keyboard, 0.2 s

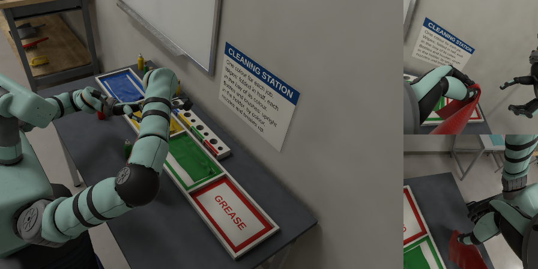R -73 687 689, 24 90 36, -51 43 -75, 43, tips 12 12 105, 18 67 106, 4 67 106. L -141 700 793, 62 17 -77, -78 1 -62, 0, tips 13 -39 103, 18 -45 106, 3 -38 103. Base. Camera 1066, 5 68 73, 100 -7 0

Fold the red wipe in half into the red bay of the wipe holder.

R> d8 r2 s10
